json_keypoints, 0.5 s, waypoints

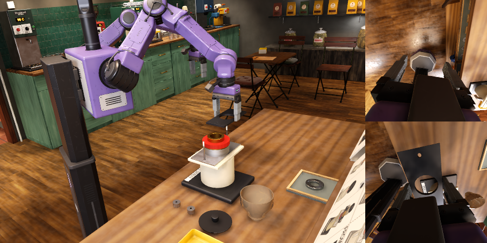R 397 -434 199, 0 0 -100, 34 -94 0, 79. L 585 36 254, 0 0 -100, 0 -100 0, 94. Base. Camera -288 -1295 633, 46 81 -38, 85 -52 -8
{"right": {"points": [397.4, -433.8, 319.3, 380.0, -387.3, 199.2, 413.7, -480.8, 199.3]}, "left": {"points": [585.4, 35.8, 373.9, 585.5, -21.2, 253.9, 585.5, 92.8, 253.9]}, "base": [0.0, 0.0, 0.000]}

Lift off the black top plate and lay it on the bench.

{"right": {"points": [440.2, -399.5, 192.0, 425.4, -357.4, 72.1, 455.8, -441.3, 72.0]}, "left": {"points": [585.8, 35.4, 373.8, 585.8, -21.6, 253.9, 585.8, 92.4, 253.8]}}
